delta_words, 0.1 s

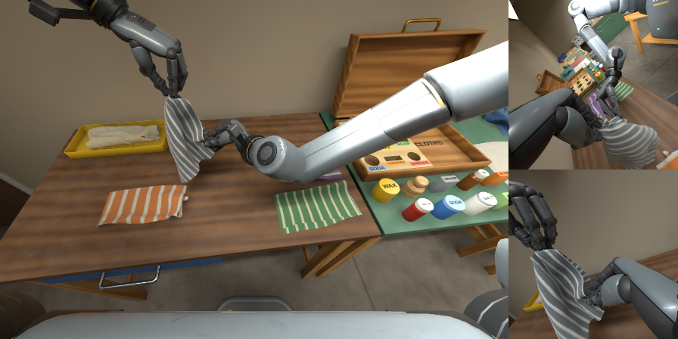R -115 350 364, -86 49 13, 14 -1 99, 0, tips 16 44 124, 24 56 126, 6 48 125, -13 47 121. L -181 227 398, 0 100 0, -100 0 -2, 0, tips 15 -34 124, 24 -50 125, 6 -50 126, -13 -48 121. Base. Head 0 52. Camera 1416, 0 79 62, 100 0 0

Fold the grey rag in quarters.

R right 13 up 5 away 9 ccw 6 tipleft 1t505532486i498479491m500492495r500500500 L right 2 down 3 away 1 ccw 6t505468486i499519491m500511494r500500500 B500500500 E501500
